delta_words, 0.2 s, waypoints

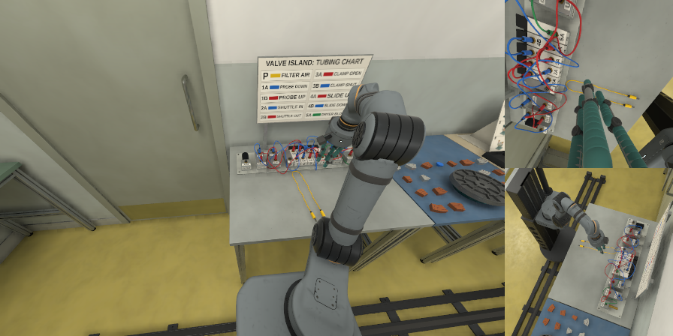R 312 485 550, -3 98 20, 92 11 -39, 28. Base. Head -5 44. Camera 636, 0 69 72, 100 0 0

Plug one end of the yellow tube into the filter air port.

R left 24 down 11 near 45 tipnear 18 ccw 1 tipright 3 B500499500
